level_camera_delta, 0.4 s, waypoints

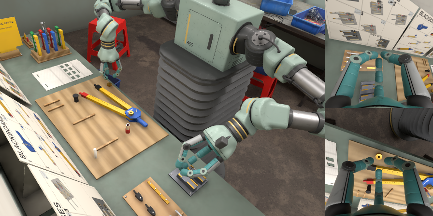R -182 711 1003, 0 100 -1, 52 0 -85, 29, tips 0 -22 147, 20 12 146, -20 11 147. L 109 547 386, -75 57 -33, -66 -71 26, 7, tips 0 13 146, 9 -5 146, -9 -5 146. Base. Camera 1586, 7 67 74, 100 -10 0

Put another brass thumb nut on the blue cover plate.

R500545498500500500498t500501500i499499500m501500500 L500500500500500500506t500502501i503498501m497498501 B500500500
